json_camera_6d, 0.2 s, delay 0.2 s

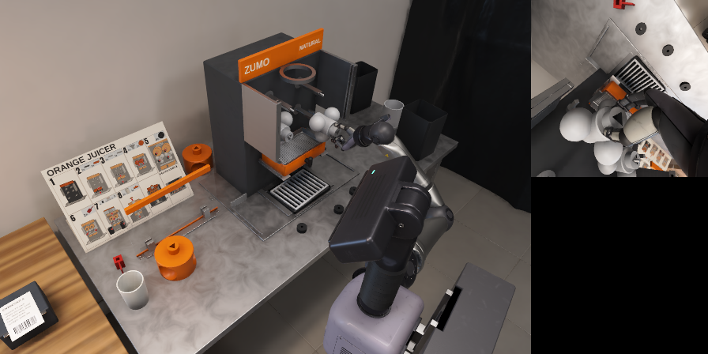R 233 -153 1282, -60 -55 58, -6 75 65, 29, tips 12 19 104, 20 60 105, 6 61 104, -8 36 46. Base. Camera 1775, 0 -74 -68
{"arm": {"position": [0.233, -0.153, 1.282], "rotation": [0.801, -0.354, 0.483, -0.062, 0.753, 0.655], "gripper": 0.029, "thumb": [0.012, 0.019, 0.104], "index": [0.020, 0.060, 0.105], "middle": [0.006, 0.061, 0.104], "ring": [-0.008, 0.036, 0.046]}, "base": [0.000, 0.000, 0.000]}

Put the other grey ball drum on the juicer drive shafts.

{"arm": {"position": [0.194, -0.183, 1.313], "rotation": [0.801, -0.354, 0.483, -0.065, 0.751, 0.657], "gripper": 0.013, "thumb": [0.016, 0.047, 0.095], "index": [0.018, 0.044, 0.101], "middle": [0.005, 0.047, 0.100], "ring": [-0.008, 0.036, 0.046]}, "base": [0.000, 0.000, 0.000]}
